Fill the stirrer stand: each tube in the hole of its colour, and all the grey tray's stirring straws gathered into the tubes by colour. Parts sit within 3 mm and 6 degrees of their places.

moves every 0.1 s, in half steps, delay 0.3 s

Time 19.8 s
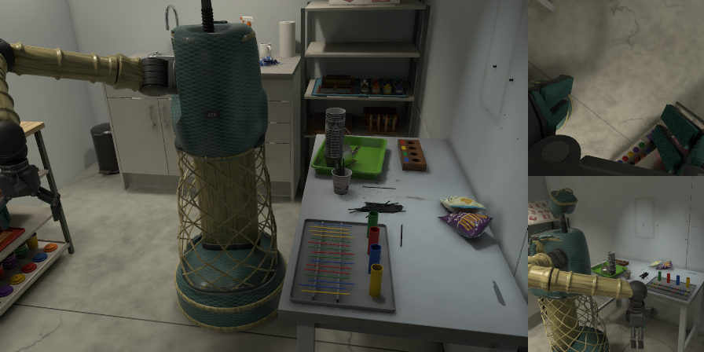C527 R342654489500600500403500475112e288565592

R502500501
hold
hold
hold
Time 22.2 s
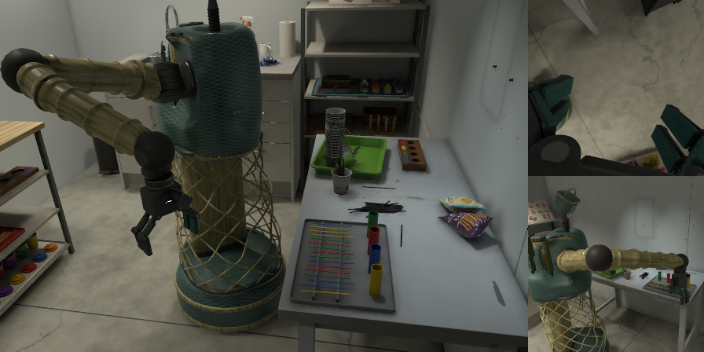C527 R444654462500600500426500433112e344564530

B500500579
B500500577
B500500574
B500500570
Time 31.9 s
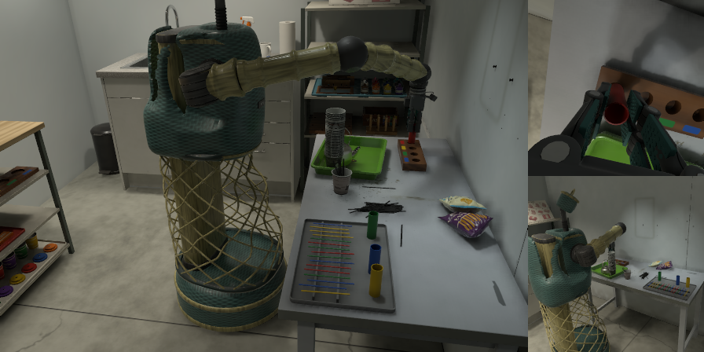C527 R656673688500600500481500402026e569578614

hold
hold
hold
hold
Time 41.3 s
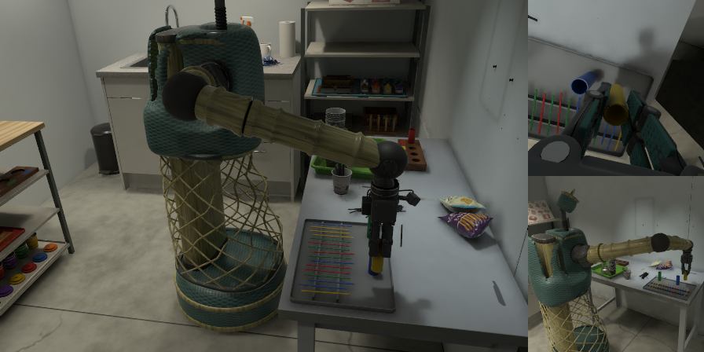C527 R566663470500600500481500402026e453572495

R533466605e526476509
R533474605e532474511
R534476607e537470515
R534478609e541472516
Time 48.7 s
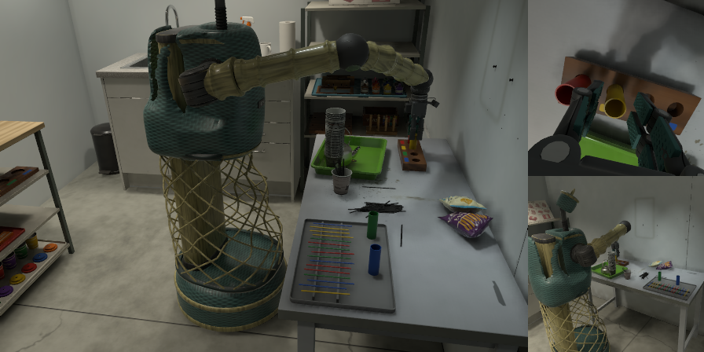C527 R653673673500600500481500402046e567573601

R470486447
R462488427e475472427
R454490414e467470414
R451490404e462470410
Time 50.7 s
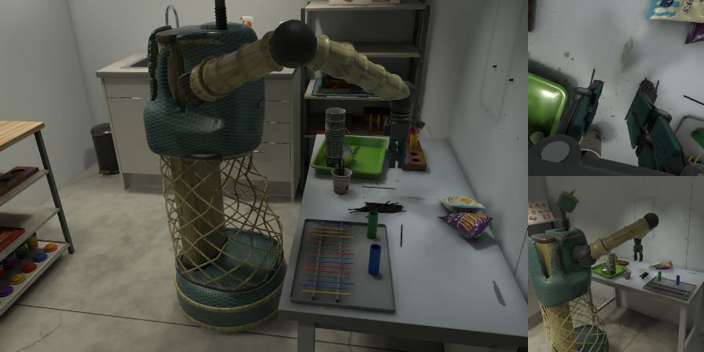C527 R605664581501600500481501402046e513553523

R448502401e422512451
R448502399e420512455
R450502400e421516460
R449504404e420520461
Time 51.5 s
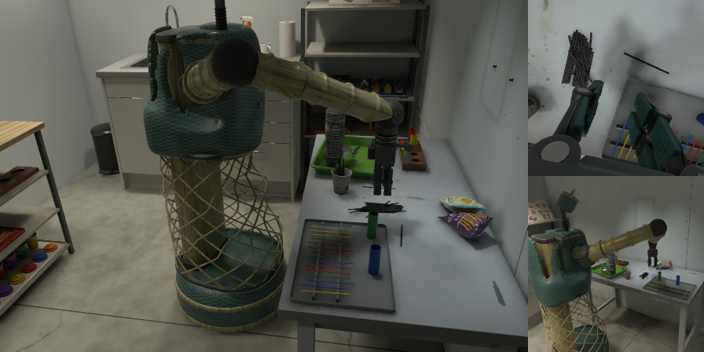C527 R582665537500600501481501402046e477559503

R480504461
R489504477
R496500492
hold
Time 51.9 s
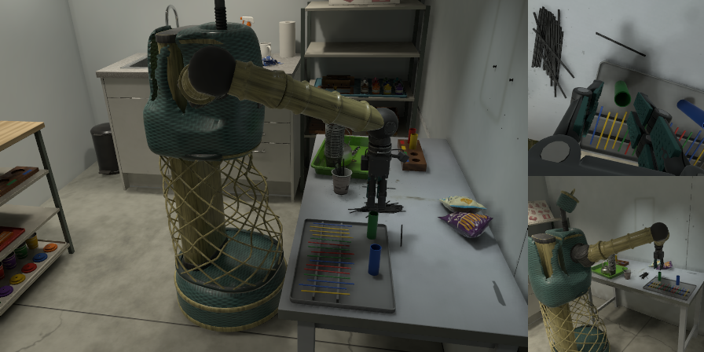C527 R576666524500600500482500402046e467562500

hold
hold
hold
R501500503
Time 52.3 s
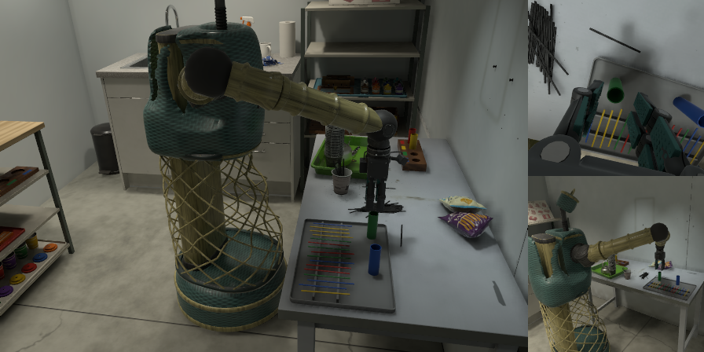C527 R575666523500600500481500402046e467562499

R502500505
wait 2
R500498500
hold
R500504500
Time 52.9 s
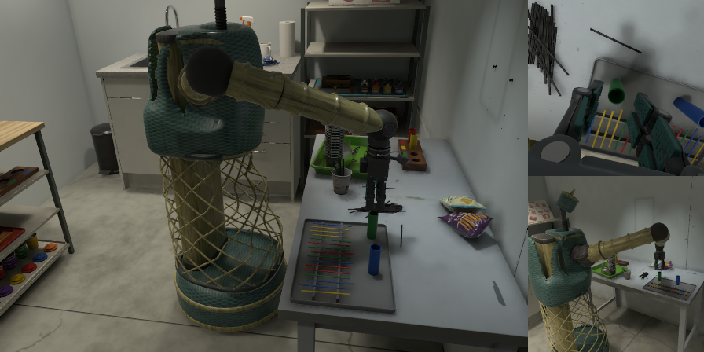C527 R575667524500600500481500402046e467562500

R500526500e506518496
R500552500
R501566498
R500560500
R499536502
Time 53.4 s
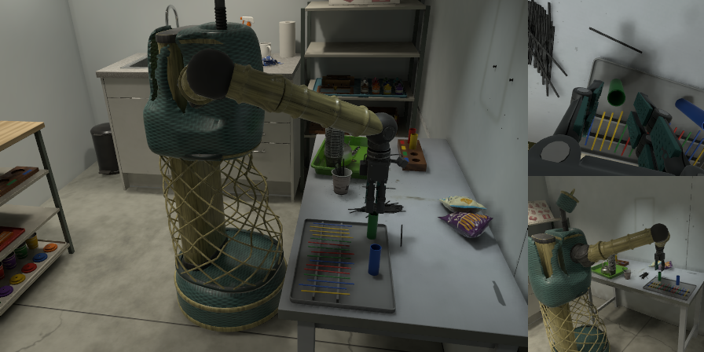C527 R575670524500600500481500402046e468563499

hold
R499500502
hold
R499498502500500500479
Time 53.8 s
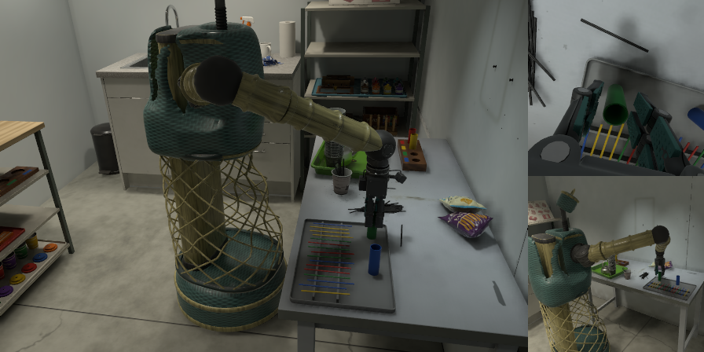C527 R575681523500600500481500402046e472567499

R501498503
hold
R500500500
R498496499
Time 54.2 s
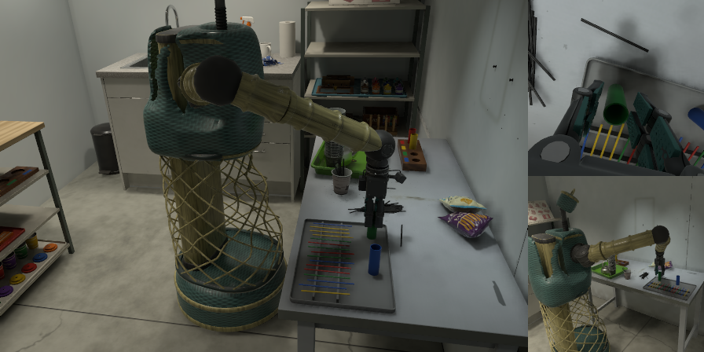C527 R575681523500600500481500402040e472567499

R500486500
R501474504e490496499
R509468516
R517472529
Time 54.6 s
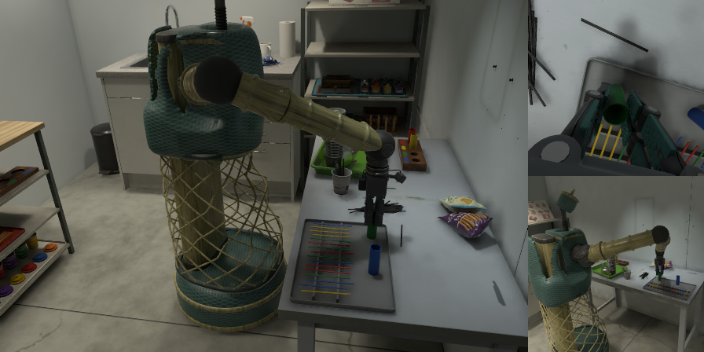C527 R575680523500600500481500402026e471567499

R528478548
R534482565e545484518
R542482580e559482525
R547484589e570480531
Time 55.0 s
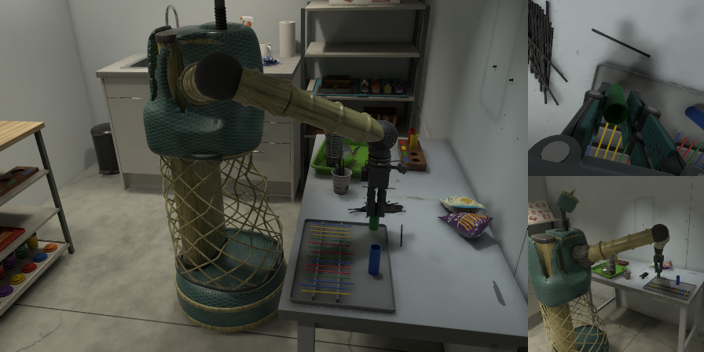C527 R579674529500600500481500402026e474564501

R554486595e575480535
R554488600e579482540
R552490599e577486542
R553490597e575488545
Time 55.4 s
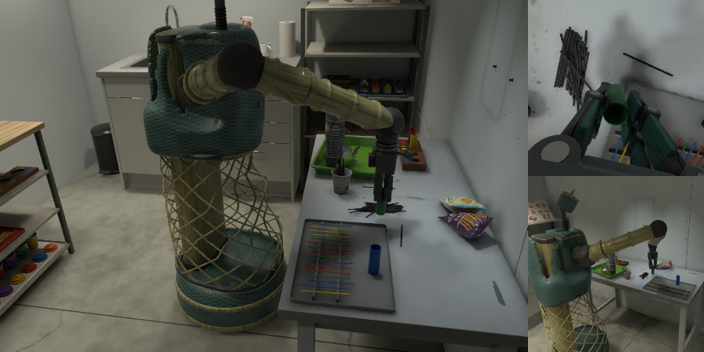C527 R587671545500600499481499402026e485561505

R553492597e576488550
R552492599503500499500e575490552
R552494599e574494554
R553494597e573498557
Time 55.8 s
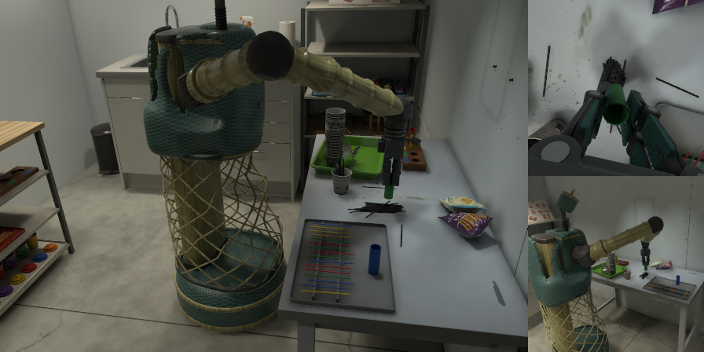C527 R599669566500600499481499402026e502557515

R552494599e572500561
R553494597e569500562
R550496598e568502566
R551496596e565506567
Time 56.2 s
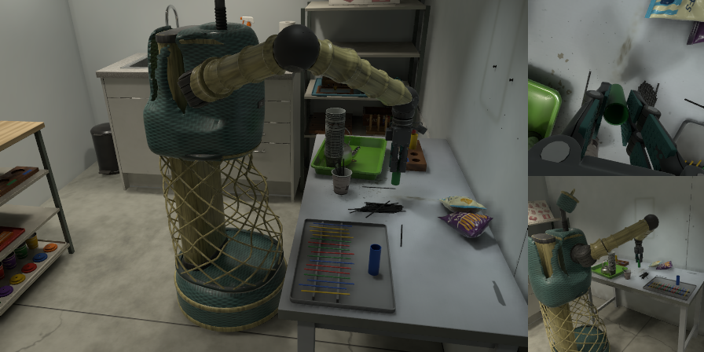C527 R611668587500600500481500402026e519556527

R552496594e561508568
R553496597e561510572
R551500596e559514574
R551500596e556514577
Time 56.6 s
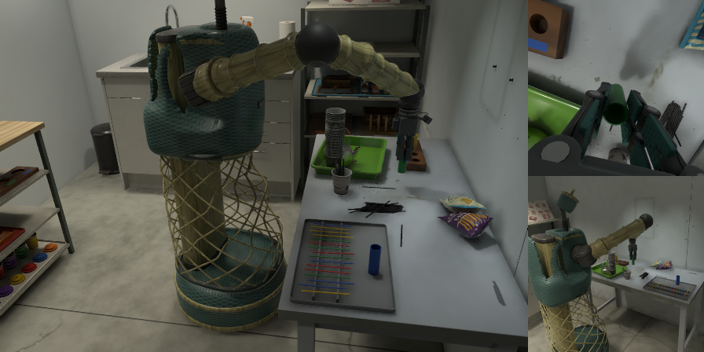C527 R622667608500600500481500402026e534556542

R553498597e552516580
R553500597e552520582
R550502594e548524580
R549502591e542522580
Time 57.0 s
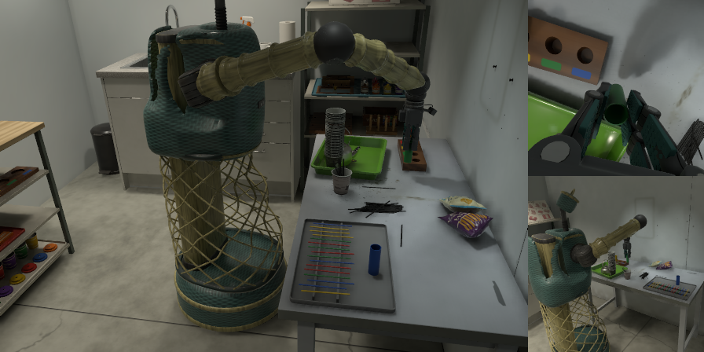C527 R634666629500600500481500402026e547559558

R542506578e536526572
R535504563
R524506547
R518508534
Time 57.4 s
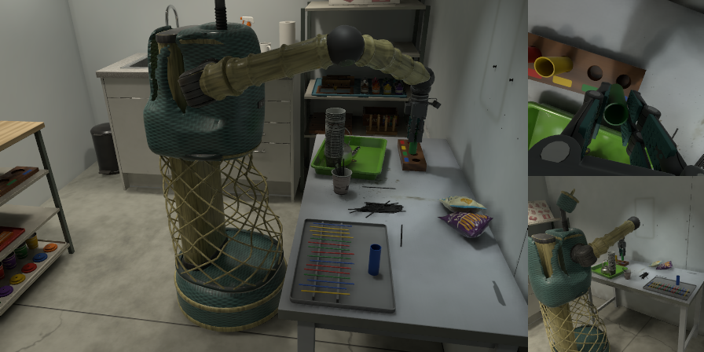C527 R646667651500600500481500402026e559565580

R509506516
R502502505
hold
hold
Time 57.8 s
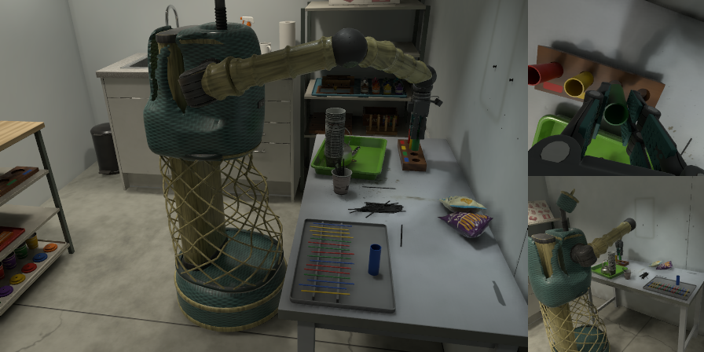C527 R650669659500600500481500402026e563568588

hold
R501500498
hold
R499500496
hold
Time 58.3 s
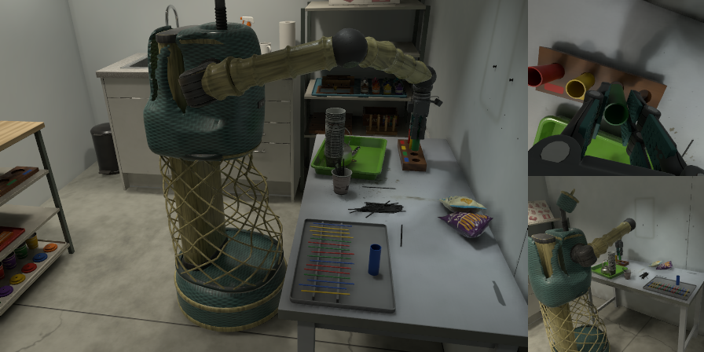C527 R650669658500600500481500402026e563568588

hold
hold
R499510502
R499522502e506516502
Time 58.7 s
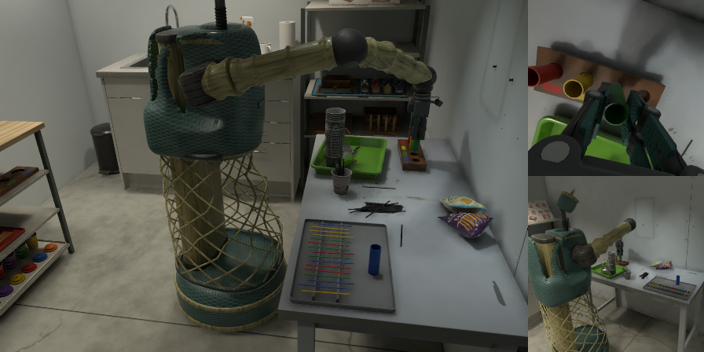C527 R650669658500600500481500402026e563568587

R499530502e506522500
R500528500
R498530499
R500532500
R500522500
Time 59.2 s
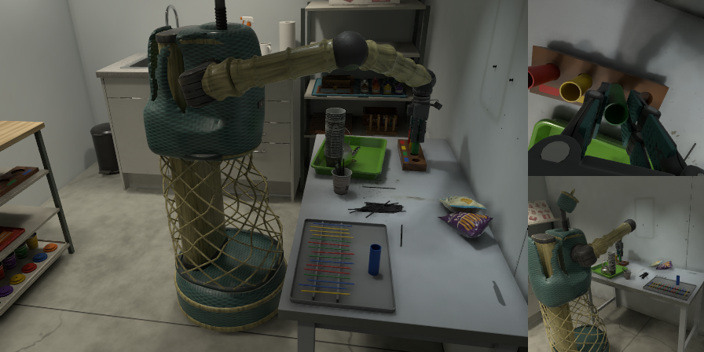C527 R650673658500600500481500402026e563570588

hold
hold
hold
hold
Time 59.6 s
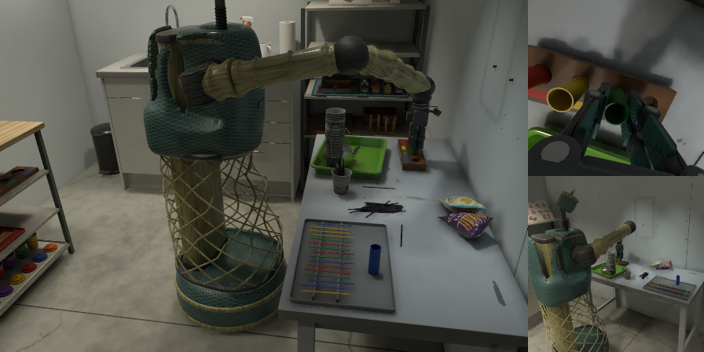C527 R650679658500600500481500402026e564573588

R499500502
hold
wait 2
R500500500499500502520
hold
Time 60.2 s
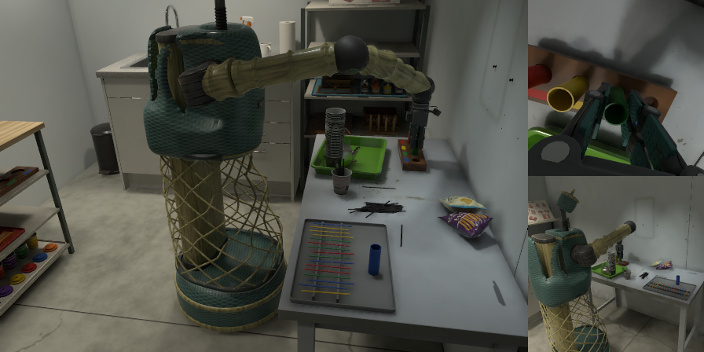C527 R650679658500600500481500402026e564573588

R500500500500500500500
hold
R500492500
R499480502
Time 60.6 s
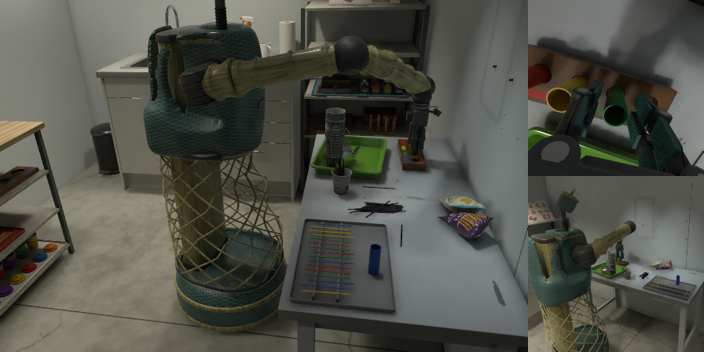C527 R650679658500600500481500402046e564574589

R499466502e494484494
R498452499e492476493
R495454490e488474485
R488468479e487478476
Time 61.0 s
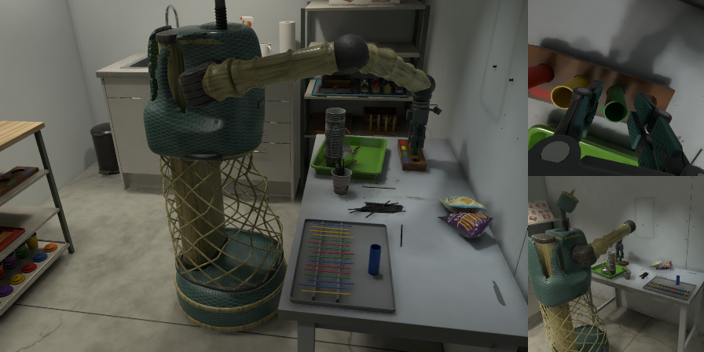C527 R650676658500600500481500402046e564572589

R482480462e482482460
R473486444
R465488424
R459490411e458474420
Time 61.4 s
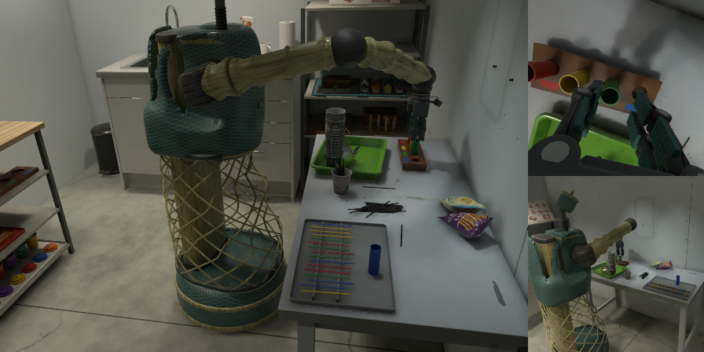C527 R647667654500600500481500402046e561566583

R456490402e454478414
R454494397e449480414
R454494397e446482418
R453494399e444486419
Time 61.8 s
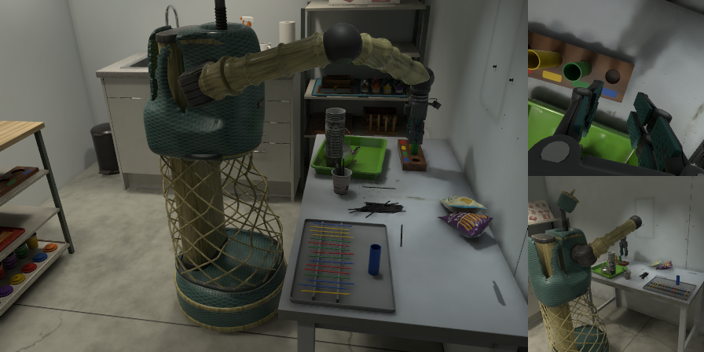C527 R640665638500600500481500402046e555562571

R452496396e442488423
R452496396e439488426
R455496399e437492427
R454498397e436498429
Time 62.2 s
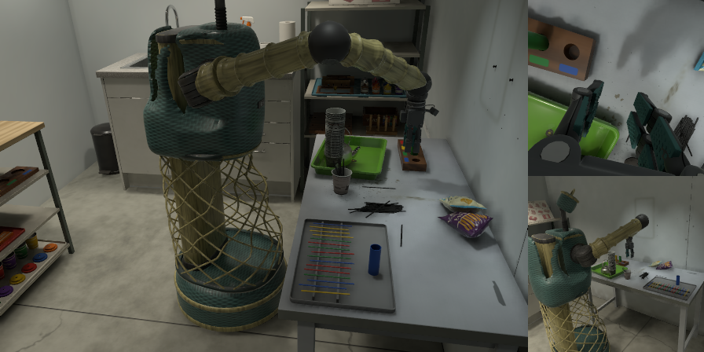C527 R628664613500600500481500402046e540557548

R453500399e434496434
R453498399e433498438
R455498399e430500439
R453498399e429504441
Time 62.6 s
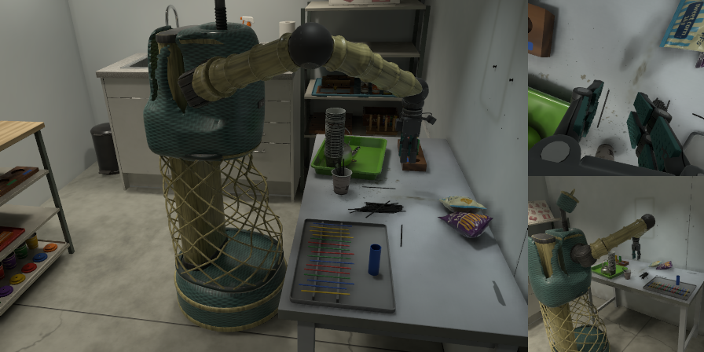C527 R619664593500600500481500402046e529556536

R454498397e428504445
R454500397e427506449
R453500399e424510450
R453500399e427510455
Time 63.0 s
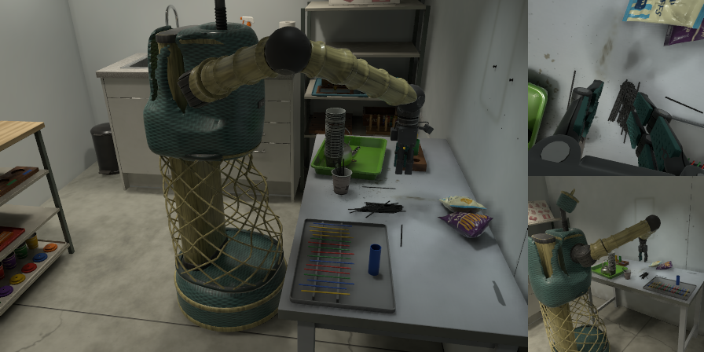C527 R608664568500600500481500402046e509556520

R453500399e425508459
R455500399498500499500e427514462
R453502399e426518463
R453500399e429518467
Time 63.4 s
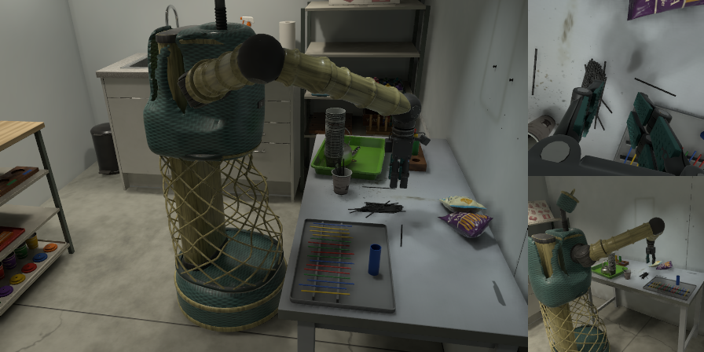C527 R597664546500600501481501402046e493559509

R453500399e432516472
R453500399e435518475
R453502399e436520477
R451502398e440522479
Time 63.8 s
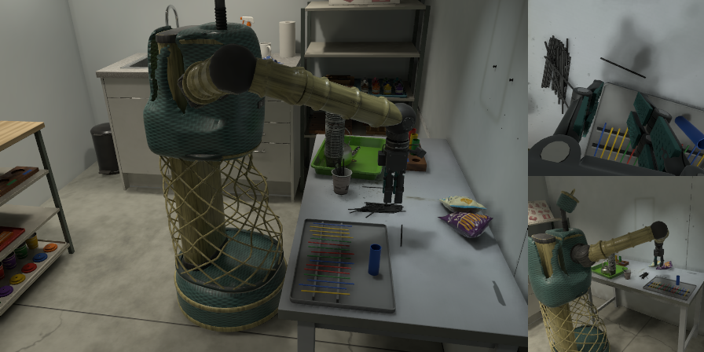C527 R588664526500600500481501402046e481562503

R453504399e443522482
R456502402e448518486
R458502413e455518489
R464502426e463514491
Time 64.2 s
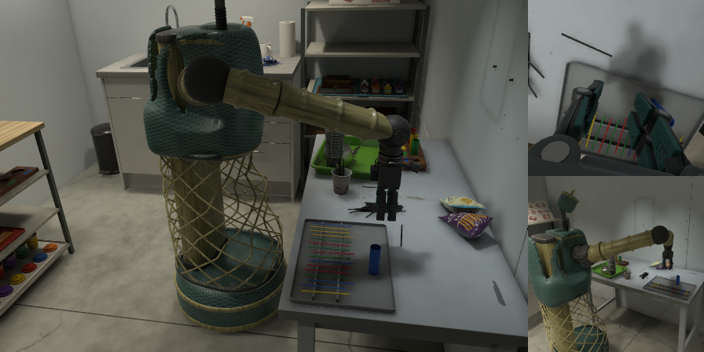C527 R578665504500600501481501402046e466566498

R472504441e475514493
R480504459e482508496
R489504477e492506497
hold
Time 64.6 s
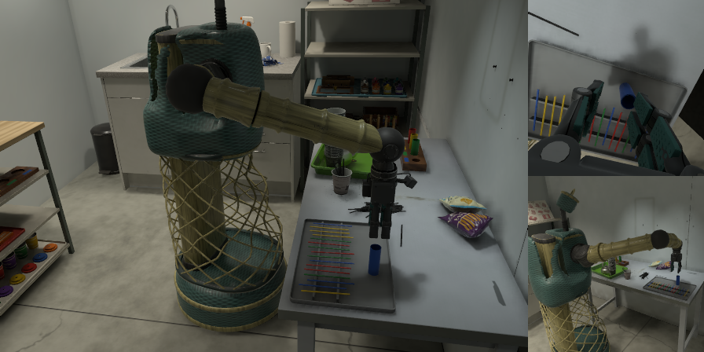C527 R569666486501600501482501402046e456570495

hold
hold
hold
hold
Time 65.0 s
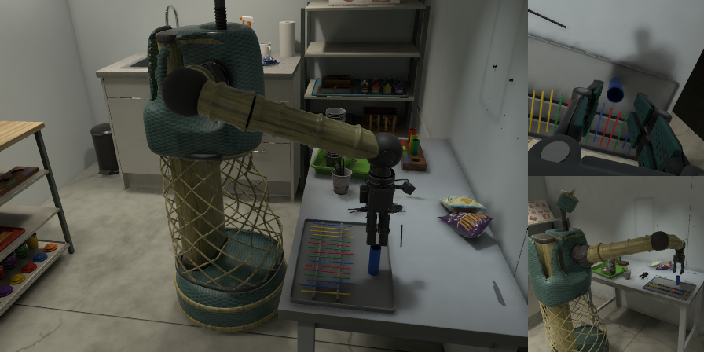C527 R567666482500600500482500402046e453572495

R503496503
R503496503500498500500
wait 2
R501528503
R501556503
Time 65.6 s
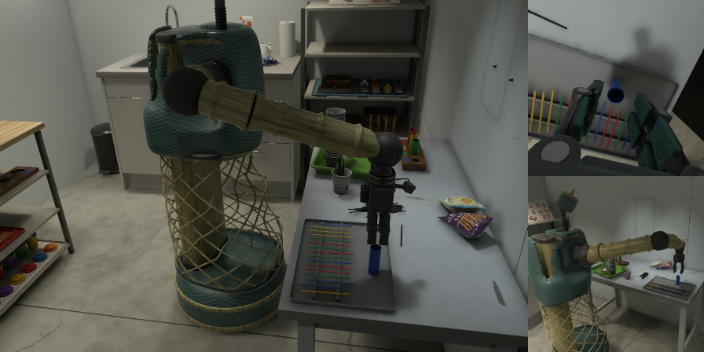C527 R567666482500600500482500402046e453572495

R502568501e516522497
R498560499e512526496
R497536501
R499510502
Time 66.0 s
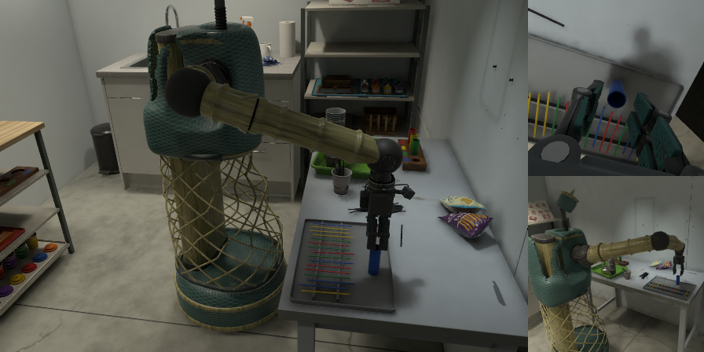C527 R567672482500600500482500402046e455573495

hold
R499498502
R499500502500500500479
hold
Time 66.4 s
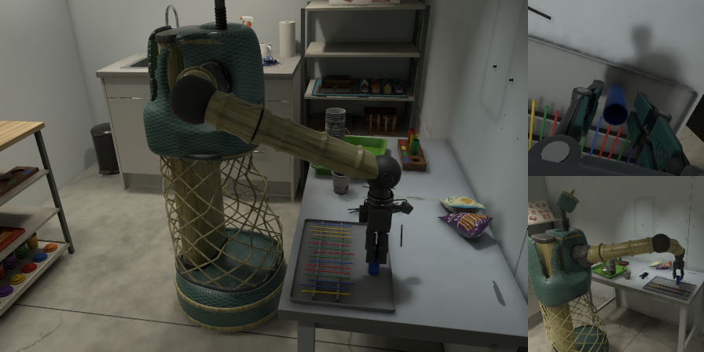C527 R567681482500600500482500402046e457576494

hold
hold
R500496500
R500484500
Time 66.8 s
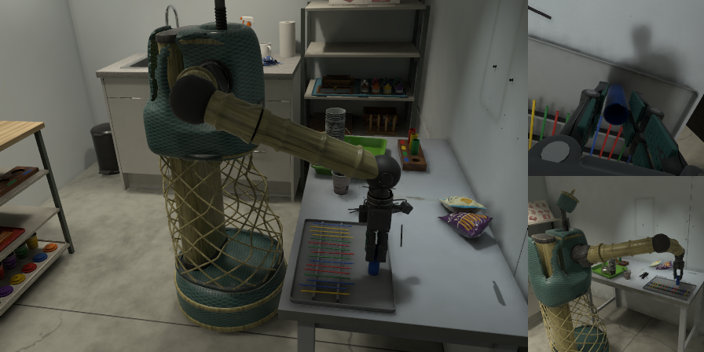C527 R567681482500600500482500402026e457576494

R501472504
R507470517
R517474531
R527478550
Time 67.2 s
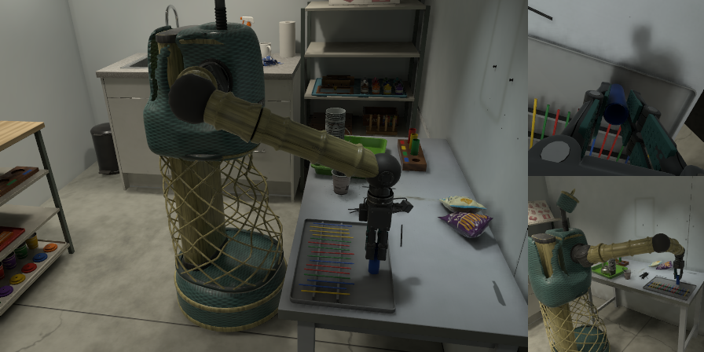C527 R567679482500600500482500402026e457576494

R532480566e529484508
R539482582e539486509
R543484594500502500500e550480513
R550488600e557476518
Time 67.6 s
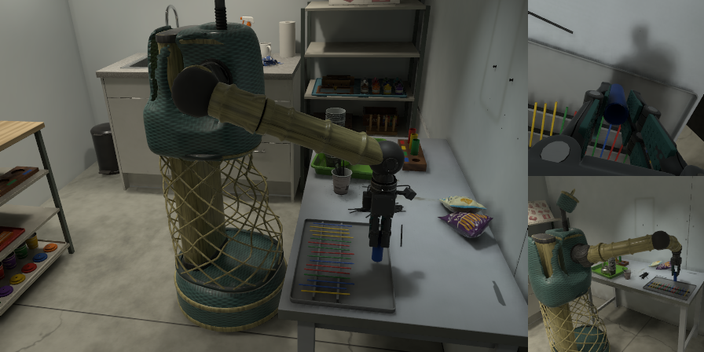C527 R572673492500600500482500402026e460572496

R549488602e558476521
R548490599e562480522
R549490602e565480525
R549492602e568482528
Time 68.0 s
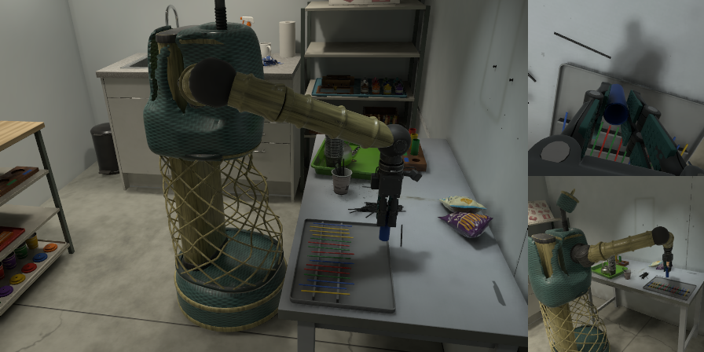C527 R582671512500600500481500402026e472567499

R549492602e570482531
R550492605e572480536
R549494602e572484538
R548494599e571488540
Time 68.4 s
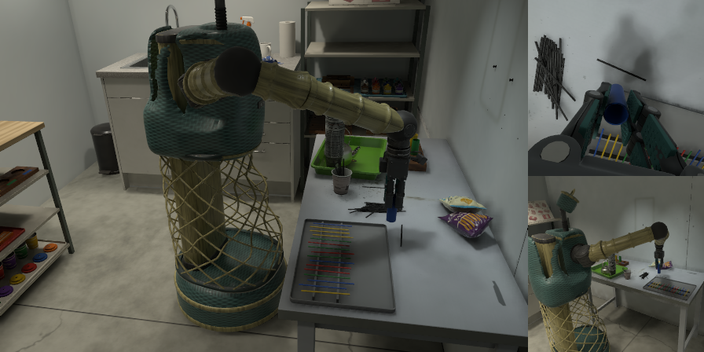C527 R592669531500600500481500402026e483563504

R548494599e572490542
R547496601e571490546
R549496602e572494549
R549494602e571494552
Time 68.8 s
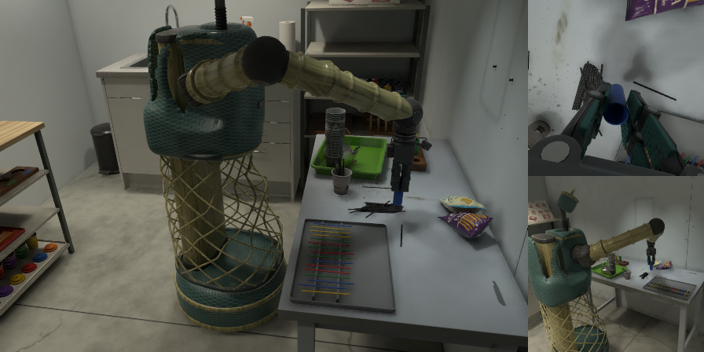C527 R603668553500600499481499402026e499560512

R546496599e568496554
R546498599e567500555
R547498601e567498562
R549498602e568502566
